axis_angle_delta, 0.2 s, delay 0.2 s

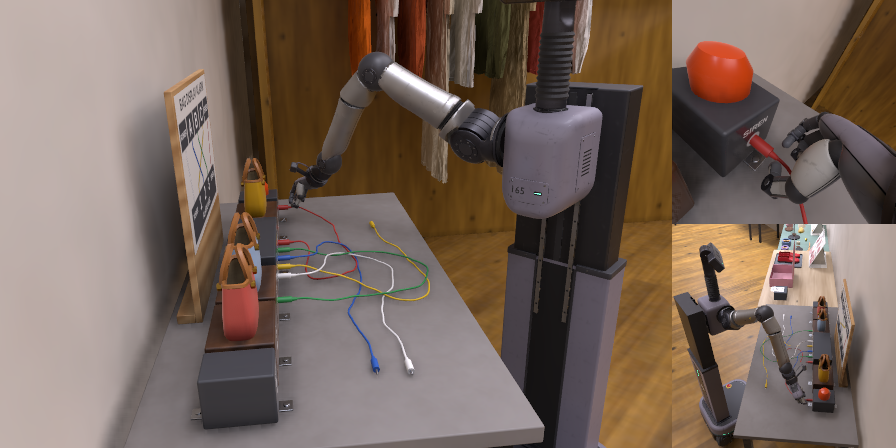R 193 -689 42, 41 -26 -87, -51 -86 1, 13, tips 14 21 91, 14 57 92, 6 36 63, -8 34 56. Base. Camera 1209 509 562, -66 -66 -35, -70 72 -4

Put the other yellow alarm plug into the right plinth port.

position: -2.8 6.6 3.3; rotation: 0.00 -0.01 -1.00 23.6; gripper: 1.3; thumb: 0.0 0.0 0.0; index: 0.0 0.0 0.0; middle: 0.0 0.0 0.0; ring: 0.0 0.0 0.0
base: 0.0 0.0 0.0
